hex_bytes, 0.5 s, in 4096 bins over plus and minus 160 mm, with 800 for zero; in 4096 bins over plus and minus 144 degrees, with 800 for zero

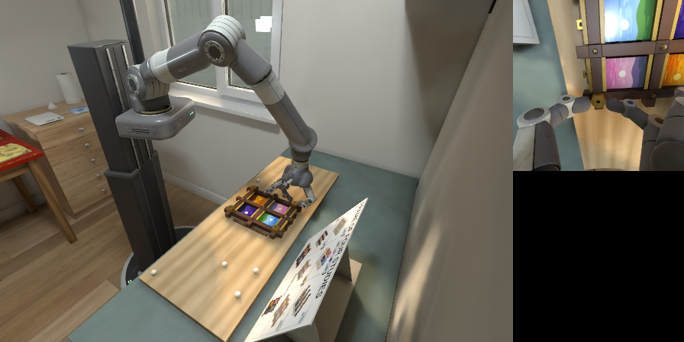R 160 666 813, 0 100 0, -78 0 63, 23, tips 0 -25 158, 30 125 157, 0 22 160, -30 125 157. Base. Camera 729, 0 54 84, 100 -1 0

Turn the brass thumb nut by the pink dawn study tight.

8017F88007FF8007FCE8D8008418008008008008007BF801800800800800800800
